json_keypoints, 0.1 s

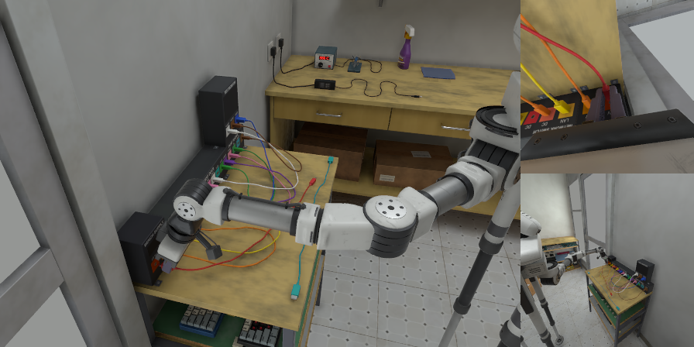R 913 318 58, 39 0 -92, -1 100 0, 11. Base. Camera 525 847 721, 25 -79 -56, -96 -29 -2
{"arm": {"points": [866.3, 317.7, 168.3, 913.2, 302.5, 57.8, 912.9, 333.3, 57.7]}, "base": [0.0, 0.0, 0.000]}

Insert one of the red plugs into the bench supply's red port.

{"arm": {"points": [871.7, 317.7, 168.3, 918.5, 307.9, 57.8, 918.3, 328.0, 57.7]}}
